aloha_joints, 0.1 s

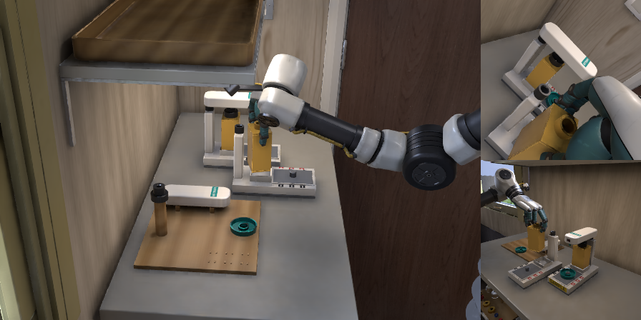R joints 31 20 79 -26 -91 62, 520 -497 171, 4 -16 -99, 25 -95 16, 48, tips 16 14 125, 24 77 125, 7 77 125, -10 42 56, -22 41 51. Torso joints 437. Base. Camera 490 676 715, 5 -88 -47, -100 -7 2
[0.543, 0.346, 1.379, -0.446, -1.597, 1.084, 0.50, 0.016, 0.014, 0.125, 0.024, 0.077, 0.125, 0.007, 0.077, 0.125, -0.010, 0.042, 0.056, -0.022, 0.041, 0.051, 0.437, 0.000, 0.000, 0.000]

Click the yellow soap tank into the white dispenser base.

[0.624, 0.382, 1.204, -0.476, -1.626, 1.230, 0.35, 0.019, 0.057, 0.110, 0.022, 0.054, 0.120, 0.006, 0.055, 0.118, -0.011, 0.042, 0.056, -0.021, 0.041, 0.051, 0.437, 0.000, 0.000, 0.000]
